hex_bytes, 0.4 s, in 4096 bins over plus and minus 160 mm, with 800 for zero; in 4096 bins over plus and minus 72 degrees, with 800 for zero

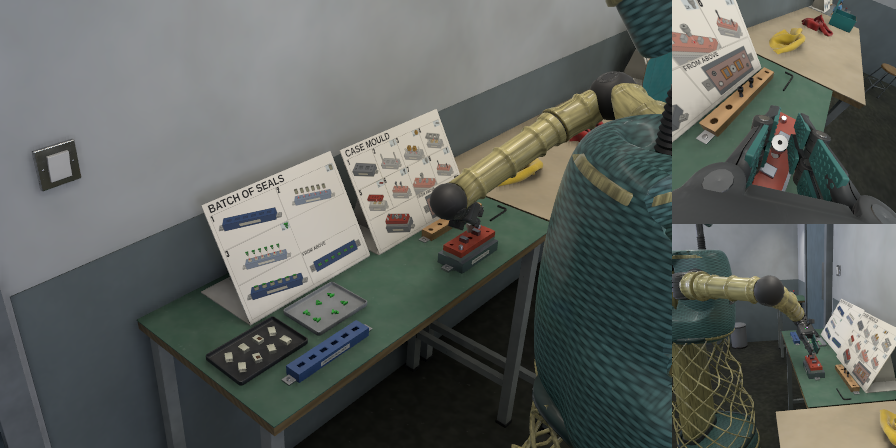R 358 934 1650, 41 57 71, 87 1 -50, 22. Base. Camera 1058, 0 50 86, 100 0 0

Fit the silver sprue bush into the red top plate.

7B180D840800800800FF5800800800
